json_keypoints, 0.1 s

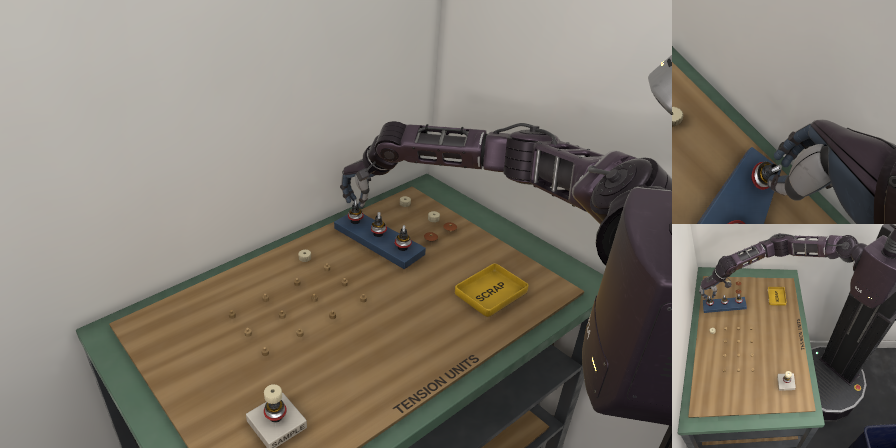R 522 -551 87, -1 0 -100, 81 -59 0, 18, tips 12 25 105, 20 56 106, 6 55 105, -9 36 47, -18 35 43. Base. Camera 292 563 837, 20 -79 -58, -97 -23 -2
{"arm": {"points": [523.0, -550.7, 207.3, 506.9, -539.7, 87.4, 537.8, -562.0, 87.2], "thumb": [12.2, 24.5, 104.6], "index": [20.4, 55.6, 105.8], "middle": [5.7, 54.7, 105.1], "ring": [-8.9, 35.7, 47.3], "little": [-18.4, 34.8, 43.2]}, "base": [0.0, 0.0, 0.000]}

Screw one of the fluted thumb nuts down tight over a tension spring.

{"arm": {"points": [528.9, -542.2, 234.5, 506.0, -527.0, 114.6, 550.6, -557.5, 114.4], "thumb": [12.2, 16.2, 104.6], "index": [20.3, 63.3, 105.8], "middle": [5.7, 62.4, 105.0], "ring": [-8.9, 34.7, 51.1], "little": [-18.4, 33.8, 46.0]}, "base": [0.1, 0.2, 0.000]}
